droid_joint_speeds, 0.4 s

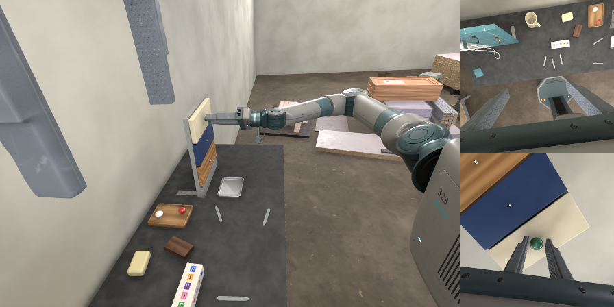R joints 54 85 -57 115 -6 -30 137, 705 -532 310, 100 -1 0, 0 72 70, 37. L joints 154 11 -140 47 -27 115 -158, 561 199 625, 0 0 -100, 0 -100 0, 128. Torso joints 609. Base. Camera 449 355 691, 18 -84 -51, -98 -16 -8

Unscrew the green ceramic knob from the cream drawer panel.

[-0.01, 0.00, 0.02, 0.01, 0.06, 0.00, 0.06, 1.00, 0.00, 0.00, 0.00, 0.00, 0.00, 0.00, 0.00, 0.00, 0.000, 0.000, 0.000, 0.000]
